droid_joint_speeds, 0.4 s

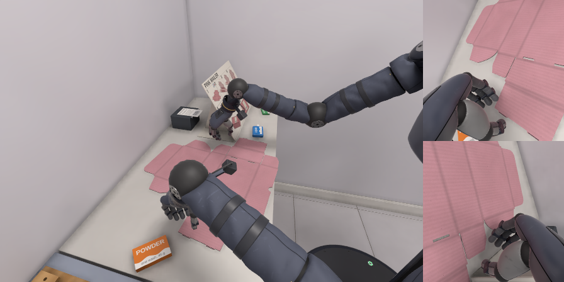R joints 43 13 -19 75 13 -91 -16, 644 -247 75, -16 -37 -91, 89 35 -30, 31, tips 15 24 124, 21 70 125, 4 70 125, -12 71 122, -28 72 109. L joints 50 23 -38 72 51 -78 -16, 641 164 70, -12 12 -99, -73 66 16, 34, tips 15 -23 124, 21 -71 125, 4 -71 125, -12 -72 122, -27 -73 109. Torso joints 684. Base. Camera 474 461 543, 25 -79 -56, -96 -28 -4

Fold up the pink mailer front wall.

[0.26, -0.06, -0.01, -0.56, 0.01, 0.28, -0.12, 0.68, 0.000, 0.000, 0.000, 0.000, 0.000, 0.000, 0.000, 0.000, 0.000, 0.000, 0.000, 0.000, 0.000, 0.000, 0.000, 0.41, -0.41, -0.08, -0.98, 0.18, 0.10, -0.74, 0.68, 0.000, 0.004, 0.003, 0.000, -0.002, 0.000, 0.000, 0.003, -0.001, 0.000, 0.000, 0.000, 0.000, 0.000, 0.000, 0.000, 0.000, 0.000, 0.000]
